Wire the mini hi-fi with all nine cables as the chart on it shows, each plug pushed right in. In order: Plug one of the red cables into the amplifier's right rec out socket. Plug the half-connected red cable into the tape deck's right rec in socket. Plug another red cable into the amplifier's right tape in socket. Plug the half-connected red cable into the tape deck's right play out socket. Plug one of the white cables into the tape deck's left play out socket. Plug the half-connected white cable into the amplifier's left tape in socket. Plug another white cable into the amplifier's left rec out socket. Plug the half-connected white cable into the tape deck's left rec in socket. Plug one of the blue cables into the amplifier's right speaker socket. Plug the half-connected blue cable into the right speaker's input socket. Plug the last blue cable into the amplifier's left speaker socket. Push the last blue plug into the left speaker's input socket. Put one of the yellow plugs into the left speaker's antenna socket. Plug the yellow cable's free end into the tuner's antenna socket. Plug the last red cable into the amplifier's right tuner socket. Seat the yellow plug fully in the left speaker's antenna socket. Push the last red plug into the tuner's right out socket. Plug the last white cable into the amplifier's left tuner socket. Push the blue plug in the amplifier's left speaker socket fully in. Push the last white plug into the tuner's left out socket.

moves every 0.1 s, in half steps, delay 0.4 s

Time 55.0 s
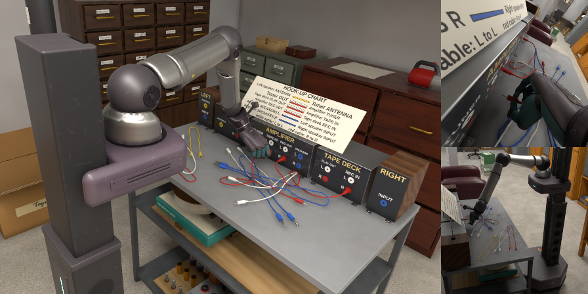C528 R554666559519597518569500428001t518535606i519556607m507545562r490544556l478542550e511550512

R516498509503502497500
R522500515504502496500
R523500516505502494500
R522500515
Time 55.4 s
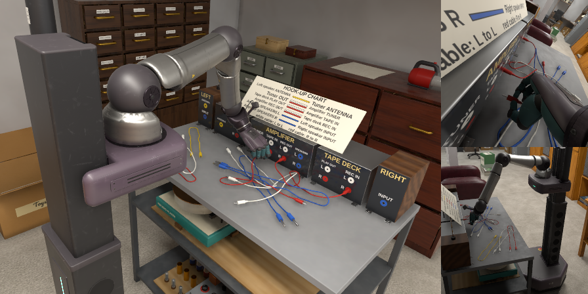C528 R555666559519597518569500428001t518535606i519556607m507545562r490544556l478542550e512550512

R519498515
R517498514
R516498512
R512498508
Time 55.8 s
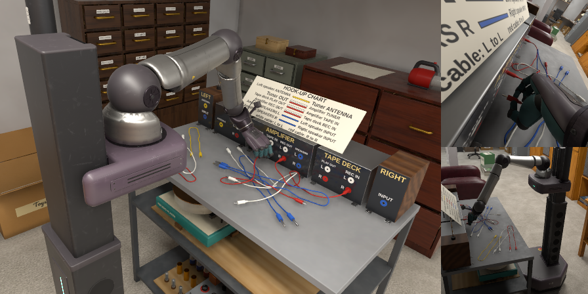C528 R558666562521596519568500427001t518535606i519556607m507545562r490544556l478542550e512552512

hold
Rt502508497i502492495
Rt502509496i502490494
Rt502511495i502489493
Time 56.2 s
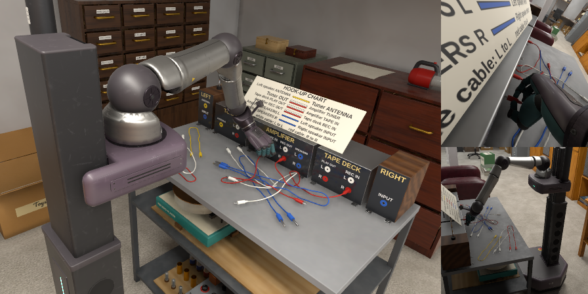C528 R561667564522596520568500427001t518535606i519556607m507545562r490544556l478542550e512555513

Rt502513494i502487492
Rt503516491i503484488
R504496507t503520488i501480484
R507494510t504520489i503480486
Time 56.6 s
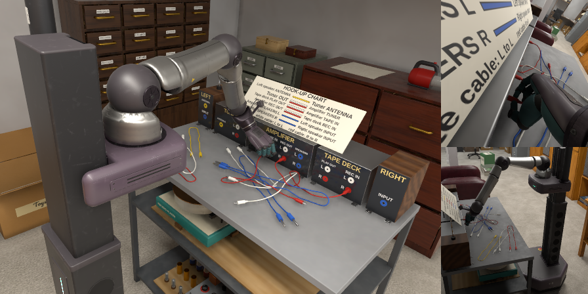C528 R561667564522596520568500427000t517535606i519556607m507545562r490544556l478542550e512556513

R512494511t503516492i503484489
R515494514t503518490i504482487
R516494515t504520488i505480485
R516494515t505521488i505479484
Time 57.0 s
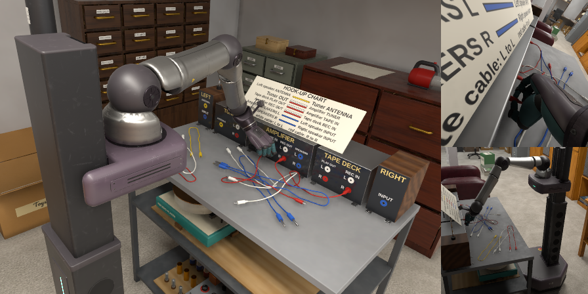C528 R561667565522596520568500427000t517536606i519556607m507545562r490544556l478542550e512556513

hold
R510494507
hold
hold
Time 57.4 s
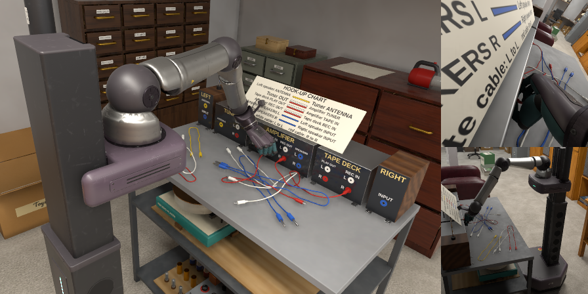C528 R563666566522596520568500427000t516536606i519556608m507545562r490544556l478542550e512558513

R504496501t503511495i503488493
R501498496t500501500i500499500
R500498494t500498500i500502500
Rt500496501i499504500
R497500494t501496500i500504500
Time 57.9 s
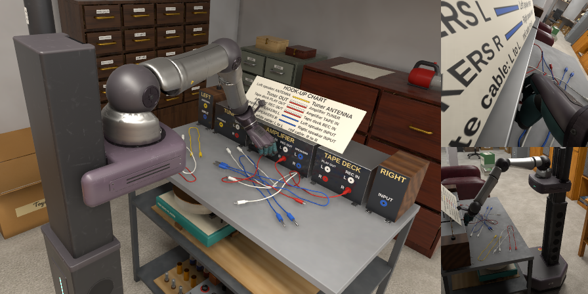C528 R563667567522596520568500426000t516536606i519556608m507545562r490544556l478542550e512559513

R494500492
R481498479499498501500i499503500m500500501r500499501l500500501
R472496468t501500500i500502500m500499505r500498503l500498504
R474496470m500499506r500496505l501497504
